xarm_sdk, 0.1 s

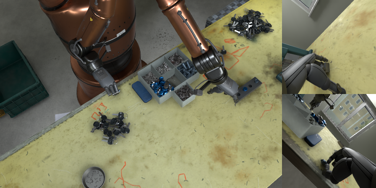R 405 -79 8, 28 9 -96, 95 12 29, 0, tips 15 31 91, 15 48 92, 5 37 62, -9 34 56. L 633 255 40, -13 3 -99, -75 -65 8, 61, tips 13 11 103, 13 -89 104, 5 -36 62, -9 -34 55. Camera 918 -171 913, -44 17 -88, 46 89 -6
right.set_servo_cartesian([405.2, -79.4, 8.2, 163.2, -3.0, 97.9])
right.set_gripper_position(0)
right.move_thumb(14.6, 31.2, 90.5)
right.move_index(15.3, 47.8, 91.9)
right.move_middle(5.5, 36.5, 62.3)
right.move_ring(-8.5, 33.7, 55.5)
left.set_servo_cartesian([632.7, 255.4, 39.6, 175.6, 6.1, -49.5])
left.set_gripper_position(641)
left.move_thumb(12.6, 10.6, 103.0)
left.move_index(12.7, -89.3, 103.6)
left.move_middle(5.2, -36.3, 62.3)
left.move_ring(-8.7, -34.1, 55.3)

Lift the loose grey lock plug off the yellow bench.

right.set_servo_cartesian([405.1, -84.1, 5.8, 163.4, -2.9, 97.8])
right.move_thumb(14.7, 31.2, 90.5)
right.move_index(14.3, 48.4, 93.7)
right.move_middle(5.4, 36.5, 62.4)
right.move_ring(-8.6, 33.7, 55.6)
left.set_servo_cartesian([632.6, 254.2, 38.9, 175.8, 6.3, -48.5])
left.set_gripper_position(646)
left.move_thumb(12.6, 10.9, 103.8)
left.move_index(12.6, -89.3, 104.2)
left.move_middle(5.2, -36.3, 62.4)
left.move_ring(-8.7, -34.1, 55.4)
